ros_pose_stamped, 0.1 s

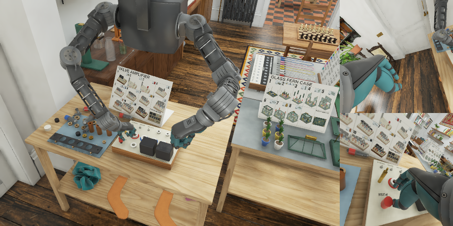R 351 -22 914, -3 -2 -100, -86 51 2, 33, tips 10 27 123, 24 74 125, 6 75 125, -10 40 66. L 652 371 1289, 2 -5 -100, -49 87 -5, 4, tips 15 -33 124, 16 -61 125, 7 -43 74, -10 -40 66. Base. Camera 1247 519 1936, -74 -24 -63, -33 94 3
right_pose: {position: {x: 0.3509, y: -0.0221, z: 0.9139}, orientation: {x: 0.494, y: -0.869, z: 0.000, w: 0.018}}
right_gripper: {position: 0.0330}
right_thumb: {thumb_x: 0.0100, thumb_y: 0.0267, thumb_z: 0.1230}
right_index: {index_x: 0.0239, index_y: 0.0745, index_z: 0.1253}
right_middle: {middle_x: 0.0061, middle_y: 0.0749, middle_z: 0.1252}
right_ring: {ring_x: -0.0098, ring_y: 0.0400, ring_z: 0.0656}
left_pose: {position: {x: 0.6518, y: 0.3715, z: 1.2895}, orientation: {x: -0.256, y: 0.966, z: -0.026, w: 0.002}}
left_gripper: {position: 0.0044}
left_thumb: {thumb_x: 0.0150, thumb_y: -0.0327, thumb_z: 0.1240}
left_index: {index_x: 0.0158, index_y: -0.0608, index_z: 0.1253}
left_middle: {middle_x: 0.0066, middle_y: -0.0433, middle_z: 0.0740}
left_ring: {ring_x: -0.0100, ring_y: -0.0401, ring_z: 0.0658}
base: {forward: 0.0000, left: 0.0000, turn_left: 0.000}

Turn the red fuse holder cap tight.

right_pose: {position: {x: 0.3566, y: -0.0331, z: 0.9129}, orientation: {x: 0.494, y: -0.869, z: 0.000, w: 0.018}}
right_gripper: {position: 0.0422}
right_thumb: {thumb_x: 0.0121, thumb_y: 0.0171, thumb_z: 0.1245}
right_index: {index_x: 0.0239, index_y: 0.0746, index_z: 0.1253}
right_middle: {middle_x: 0.0061, middle_y: 0.0756, middle_z: 0.1252}
right_ring: {ring_x: -0.0098, ring_y: 0.0399, ring_z: 0.0655}
left_pose: {position: {x: 0.6520, y: 0.3709, z: 1.2895}, orientation: {x: -0.256, y: 0.966, z: -0.027, w: 0.002}}
left_gripper: {position: 0.0050}
left_thumb: {thumb_x: 0.0151, thumb_y: -0.0331, thumb_z: 0.1241}
left_index: {index_x: 0.0152, index_y: -0.0600, index_z: 0.1254}
left_middle: {middle_x: 0.0066, middle_y: -0.0432, middle_z: 0.0740}
left_ring: {ring_x: -0.0100, ring_y: -0.0402, ring_z: 0.0658}
base: {forward: 0.0000, left: -0.0001, turn_left: 0.000}
